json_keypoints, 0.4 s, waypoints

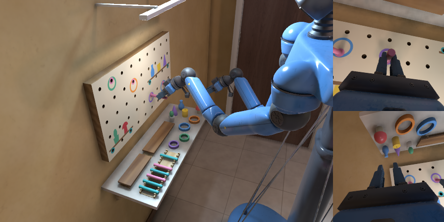R 513 -401 178, 76 0 -65, 0 100 0, 27. L 702 -138 257, 74 0 -67, 0 100 0, 14. Base. Camera 143 951 949, 36 -76 -54, -91 -41 -5
{"right": {"points": [421.8, -400.3, 255.7, 513.3, -424.5, 178.2, 513.5, -377.1, 178.1]}, "left": {"points": [613.1, -138.2, 337.7, 702.0, -121.3, 257.0, 701.9, -155.7, 257.0]}, "base": [0.0, 0.0, 0.000]}

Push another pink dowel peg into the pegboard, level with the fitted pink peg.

{"right": {"points": [421.8, -400.4, 255.7, 513.3, -424.6, 178.1, 513.5, -377.2, 178.0]}, "left": {"points": [623.3, -138.4, 337.0, 712.2, -128.7, 256.3, 712.1, -148.7, 256.3]}, "base": [0.1, 0.0, 0.000]}
